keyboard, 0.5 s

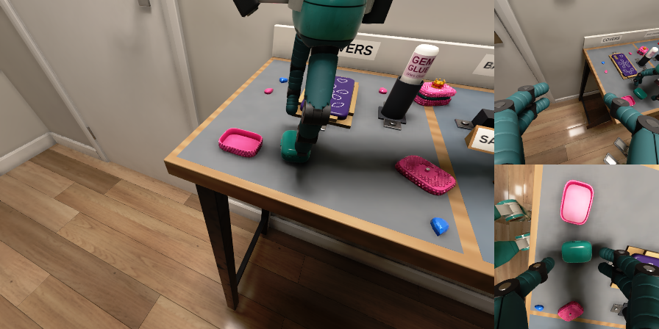R 66 142 217, -1 100 0, 14 0 99, 60, tips 0 -39 146, 12 38 146, -12 38 147. L -235 -57 307, 51 64 58, 75 -1 -66, 75, tips 0 46 146, 12 -45 147, -12 -45 147. Base. Head -6 45. Camera 192, 0 70 71, 100 0 0

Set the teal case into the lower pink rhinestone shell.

R> a2 f13 e1
